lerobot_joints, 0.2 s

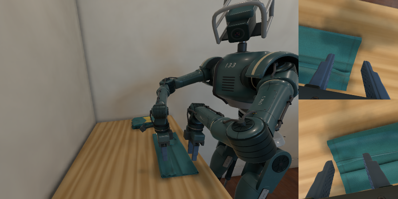R joints 79 -4 -98 70 84 -81 -102, 440 86 94, -3 -2 -100, -5 -100 2, 49. L joints 66 38 -94 129 56 -89 91, 315 106 88, 13 1 -99, 4 100 1, 46. Torso joints 446. Base. Camera 541 719 510, -8 -97 -23, -99 10 -7
{"right_j1.pos": 79.1, "right_j2.pos": -3.7, "right_j3.pos": -98.2, "right_j4.pos": 69.9, "right_j5.pos": 83.8, "right_j6.pos": -80.8, "right_j7.pos": -102.3, "right_grip.pos": 44, "left_j1.pos": 65.6, "left_j2.pos": 37.9, "left_j3.pos": -93.8, "left_j4.pos": 129.4, "left_j5.pos": 55.6, "left_j6.pos": -88.9, "left_j7.pos": 90.6, "left_grip.pos": 42, "t1.pos": 446.3, "forward.pos": 0.0, "left.pos": 0.0, "turn_left.pos": 0.0}

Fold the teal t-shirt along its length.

{"right_j1.pos": 77.4, "right_j2.pos": -6.2, "right_j3.pos": -98.6, "right_j4.pos": 66.1, "right_j5.pos": 83.4, "right_j6.pos": -79.8, "right_j7.pos": -105.9, "right_grip.pos": 44, "left_j1.pos": 64.5, "left_j2.pos": 36.8, "left_j3.pos": -94.0, "left_j4.pos": 128.6, "left_j5.pos": 54.6, "left_j6.pos": -89.2, "left_j7.pos": 92.9, "left_grip.pos": 42, "t1.pos": 446.2, "forward.pos": 0.0, "left.pos": 0.0, "turn_left.pos": 0.0}
